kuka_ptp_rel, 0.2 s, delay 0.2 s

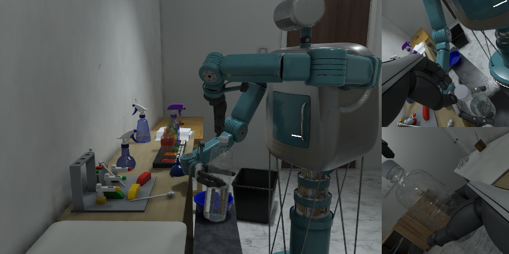R joints 37 0 -26 52 107 -67 -13, 467 82 840, -56 83 0, 83 56 0, 65, tips 14 5 126, 20 95 127, 4 76 126. L joints 104 28 -94 80 130 -76 -72, 482 66 995, 0 -1 -100, 50 87 -1, 22, tips 15 -30 125, 24 -70 126, 7 -65 126. Torso joints 269. Base. Camera 995 956 1225, -41 -89 -21, -90 43 -2

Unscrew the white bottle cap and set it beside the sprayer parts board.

R: PTP_REL {A1 -0.03, A2 0.02, A3 -0.01, A4 0.06, A5 0.00, A6 0.01, A7 0.02}
R: GRIP(50.4)
L: PTP_REL {A1 -1.08, A2 -2.43, A3 1.13, A4 -3.66, A5 0.10, A6 -6.28, A7 -7.77}
L: GRIP(44.4)
